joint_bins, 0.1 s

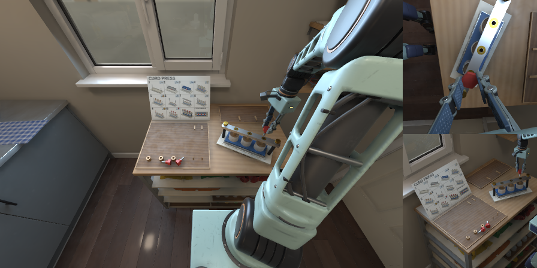R joints 22 18 -3 104 1 58 -127, 447 -182 1097, 0 1 -100, 98 21 0, 30. Torso joints 429. Base. Camera -2 135 1562, 65 0 -76, 1 -100 0

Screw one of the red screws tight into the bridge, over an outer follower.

129 129 128 128 128 127 126 41 128 128 128 128
